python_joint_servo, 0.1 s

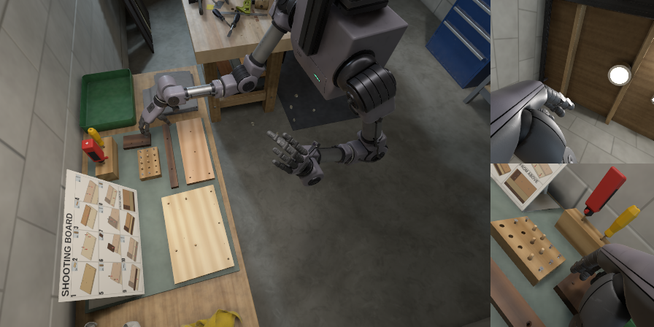R joints 26 0 72 6 -61 -11, 632 -253 98, 0 0 -100, 99 16 0, 96, tips 15 -12 123, 26 106 124, 5 106 125, -16 106 122, -40 102 103. L joints -29 6 139 2 37 66, 321 242 528, 60 -62 50, -9 -68 -73, 96, tips 15 12 123, 26 -106 124, 5 -106 125, -16 -106 122, -40 -102 103. Torso joints 779. Base. Camera 564 586 1109, -20 -45 -87, -93 38 2
right.servo_j([0.457, -0.004, 1.252, 0.109, -1.069, -0.184])
right.gripper.move(0.096)
right.move_thumb(0.015, -0.012, 0.123)
right.move_index(0.026, 0.106, 0.124)
right.move_middle(0.005, 0.106, 0.125)
right.move_ring(-0.016, 0.106, 0.122)
right.move_little(-0.040, 0.102, 0.103)
left.servo_j([-0.501, 0.102, 2.423, 0.027, 0.649, 1.153])
left.gripper.move(0.096)
left.move_thumb(0.015, 0.012, 0.123)
left.move_index(0.026, -0.106, 0.124)
left.move_middle(0.005, -0.106, 0.125)
left.move_ring(-0.016, -0.106, 0.122)
left.move_little(-0.040, -0.102, 0.103)
torso.move(0.779)
base.move(0.000, 0.000, 0.000)

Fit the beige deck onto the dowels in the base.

right.servo_j([0.457, -0.008, 1.250, 0.104, -1.068, -0.183])
right.move_middle(0.005, 0.106, 0.126)
right.move_little(-0.040, 0.103, 0.103)
left.servo_j([-0.505, 0.111, 2.428, 0.041, 0.648, 1.141])
base.move(-0.005, -0.038, -0.079)
